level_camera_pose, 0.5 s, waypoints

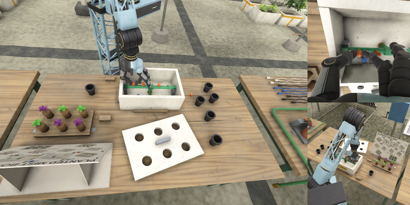R -46 607 576, 5 100 4, 100 -5 8, 13, tips 0 -17 175, 30 94 177, 0 19 178, -30 95 177. Camera 716, 10 81 58, 99 -12 0
R489652394505600504600495508013t500500500i500500500m500500500r500500500

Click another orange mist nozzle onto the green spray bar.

R489646394505600504599495509040t500484501i500520488m500512499r500524486
